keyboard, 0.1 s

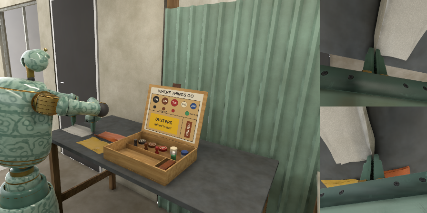R -495 571 1526, -3 100 -3, 54 4 84, 3. L -695 571 1654, -2 100 -3, -54 -4 -84, 3. Base. Camera 599, 1 23 97, 100 -4 0

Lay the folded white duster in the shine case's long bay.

R> r2 z2 L> r2 s1 x3
